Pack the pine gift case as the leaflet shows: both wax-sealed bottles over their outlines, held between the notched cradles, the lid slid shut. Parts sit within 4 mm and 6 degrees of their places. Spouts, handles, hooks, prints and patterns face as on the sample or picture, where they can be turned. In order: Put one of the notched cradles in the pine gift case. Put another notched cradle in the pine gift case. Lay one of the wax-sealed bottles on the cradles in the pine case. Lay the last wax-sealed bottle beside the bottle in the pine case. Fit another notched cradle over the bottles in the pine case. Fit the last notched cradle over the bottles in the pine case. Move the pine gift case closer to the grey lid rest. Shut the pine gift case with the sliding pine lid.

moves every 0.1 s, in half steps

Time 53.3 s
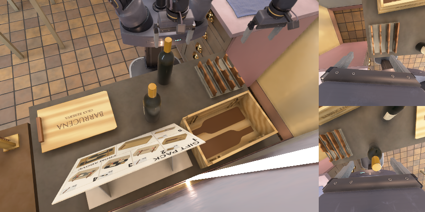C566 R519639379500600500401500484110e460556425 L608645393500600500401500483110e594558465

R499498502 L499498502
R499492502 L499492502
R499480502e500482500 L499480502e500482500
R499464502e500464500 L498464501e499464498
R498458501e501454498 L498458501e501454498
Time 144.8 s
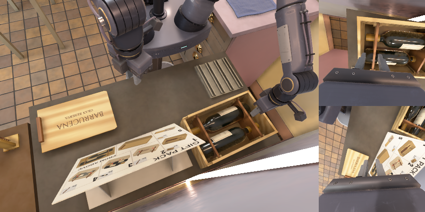C566 R487622329500600500575500433022e443551393 L609671323500600499408500460036e592577392

L570488498
L550512500
L525518499
L506512500
hold
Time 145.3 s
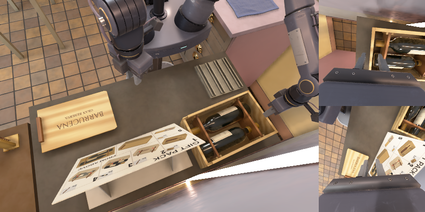C566 R487622328500600500575500433022e443551393 L620672322500600500408500460036e597581391

hold
L501508502
L501520502
L501538502
L501550502
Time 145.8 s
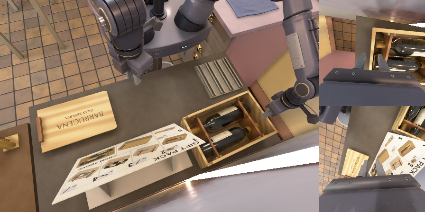C566 R487622329500600500575500433022e443551393 L620677322500600500408500460036e597583389

L499552502
L499544502500500500500
L499532502
L501522502
L501510502
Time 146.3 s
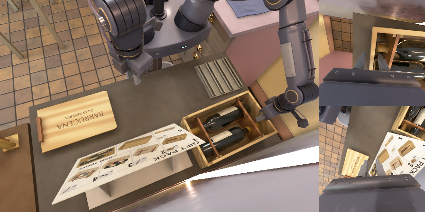C566 R487622329500600500575500433022e443551393 L620687322500600500408500460036e598588387

hold
hold
hold
L501498502500500500464
hold
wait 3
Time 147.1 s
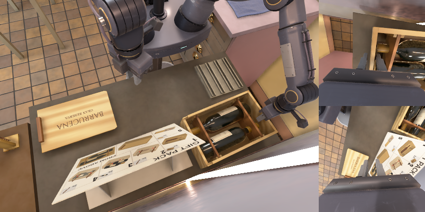C566 R487622329500600500575500433022e443551393 L620687322500600500408500460018e598589386

hold
L501498502
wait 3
R504502501500504500514 L506498505
R508506500500510500500 L515498508
R518512499500518500500 L524498512
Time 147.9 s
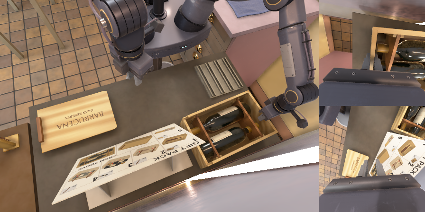C566 R487623328500600500572500431022e443551392 L620687322500600500408500460009e598589387

R529518498500526500500 L534498517
R541526497500532500500 L534498517
R544532495499536498500 L534498517
R548536494500538500500 L532498516
R550536494500540500500 L532498516
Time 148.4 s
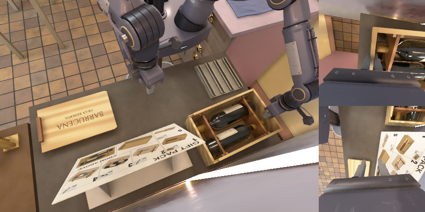C566 R497630326500600501550500413036e448553385 L627687325500600500408500460009e602589388

R555536495500540500500 L534498517
R555534495498540501500 L534498517
R554534493498538501500 L530498516
R554534493499538498500 L522498512
R555534490499540498500 L517498510
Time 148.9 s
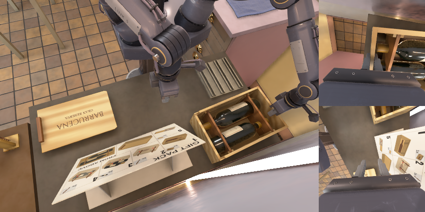C566 R510639324500600500519500402036e457556375 L633687328500600500408500460009e605589390

R554532491500538500500
R555534488500538500500
R555534488500540500500
R554534486499540498500
R554532486499538498500
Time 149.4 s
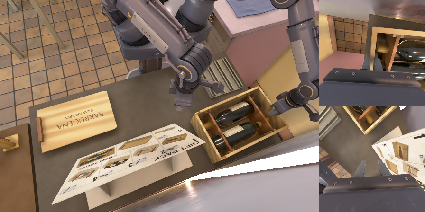C566 R526649320500600501480501402036e469561366 L633687328500600500408500460009e605589390

R554534484500538500500
R556534484498538501500
R553534483498538501500
R553534481500538500500
R552536479499540498500
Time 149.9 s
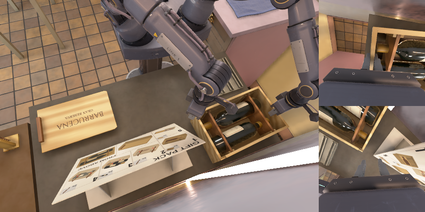C566 R540659315500600500448500415036e484568360 L633687328500600500408500460009e605589390

R550536477499540498500
R548534480500540500500
R542534480500538500500
R537532483498538501500
R530532483498538501500
